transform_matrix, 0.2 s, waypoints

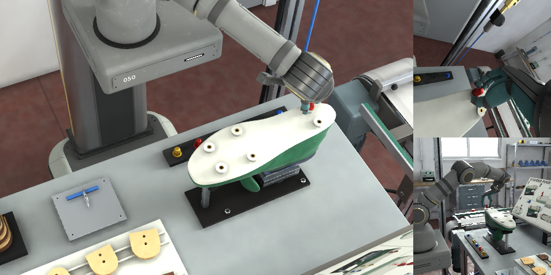R 478 210 206, 0 0 -100, -54 84 0, 23, tips 13 22 104, 20 57 105, 5 57 106. Base. Camera 1105 -370 1223, -51 29 -81, 44 90 5
matrix: -0.843 -0.537 0.005 0.478 -0.537 0.843 0.001 0.210 -0.005 -0.002 -1.000 0.206; gripper: 0.023; thumb: 0.013 0.022 0.104; index: 0.020 0.057 0.105; middle: 0.005 0.057 0.106
base: 0.000 0.000 0.000

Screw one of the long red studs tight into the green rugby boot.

matrix: -0.841 -0.540 0.000 0.478 -0.540 0.841 0.001 0.210 0.000 0.001 -1.000 0.206
